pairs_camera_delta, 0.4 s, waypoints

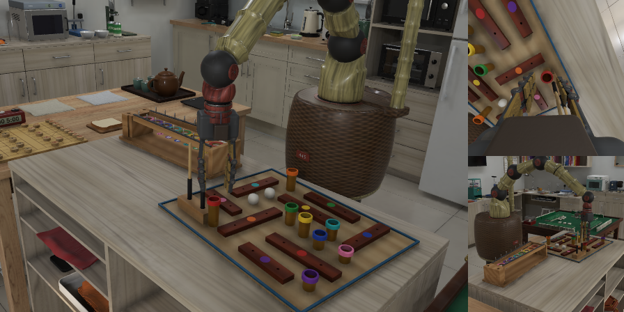R -44 64 1096, -4 92 39, -98 4 -21, 49. Base. Camera 607, 5 -92 -38

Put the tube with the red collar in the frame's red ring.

position x=-7 y=+28 z=+14 | base forward=+0 left=+0 turn_left=+0.0
